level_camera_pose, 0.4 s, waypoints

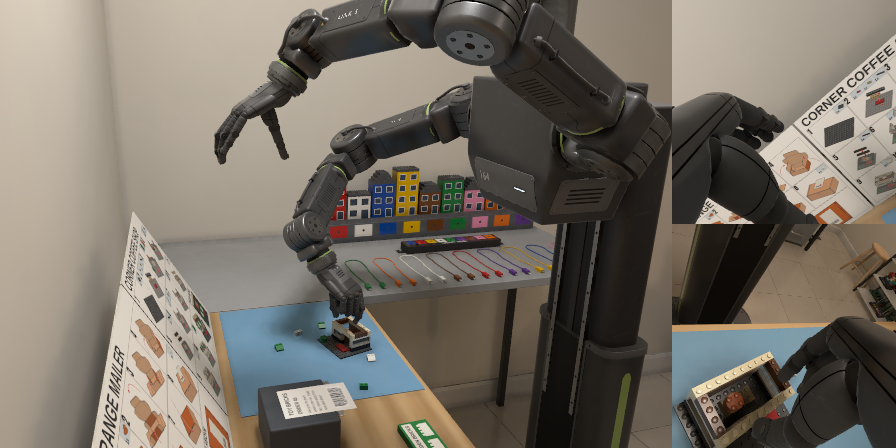R 29 541 1127, 0 99 10, 85 6 -52, 21, tips 13 16 105, 13 63 105, 5 36 63, -8 34 55, -18 33 50. L -129 163 920, 0 100 0, 96 0 27, 81, tips 13 10 103, 18 -89 104, 3 -90 105, -11 -90 102, -24 -88 86. Base. Camera 1412, 0 29 96, 100 -1 0
R507635532500599510585506448021t500500500i500500500m500500500r500500500l500500500 L468541480500600500596500527081t500500500i500500500m500500500r500500500l500500500 B500500500

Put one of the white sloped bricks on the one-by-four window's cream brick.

R516636522499600503600501494017t500502500i500498500m500501500
